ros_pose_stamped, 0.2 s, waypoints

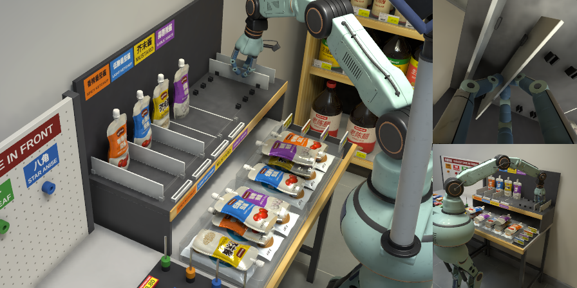R 592 -371 215, 18 0 -98, 1 100 0, 8, tips 0 -12 148, 10 6 148, -11 7 147. Base. Camera -100 1261 1214, 34 -72 -60, -89 -46 4
pose: {position: {x: 0.5920, y: -0.3714, z: 0.2150}, orientation: {x: 0.005, y: 0.996, z: -0.001, w: 0.089}}
gripper: {position: 0.0076}
thumb: {thumb_x: 0.0000, thumb_y: -0.0116, thumb_z: 0.1477}
index: {index_x: 0.0096, index_y: 0.0061, index_z: 0.1476}
middle: {middle_x: -0.0106, middle_y: 0.0066, middle_z: 0.1470}
base: {forward: 0.0000, left: 0.0000, turn_left: 0.000}

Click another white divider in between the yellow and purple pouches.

pose: {position: {x: 0.5922, y: -0.3714, z: 0.2145}, orientation: {x: 0.005, y: 0.996, z: -0.001, w: 0.089}}
gripper: {position: 0.0028}
thumb: {thumb_x: 0.0000, thumb_y: -0.0106, thumb_z: 0.1470}
index: {index_x: 0.0036, index_y: 0.0021, index_z: 0.1466}
middle: {middle_x: -0.0111, middle_y: 0.0067, middle_z: 0.1461}
base: {forward: 0.0000, left: -0.0001, turn_left: 0.000}
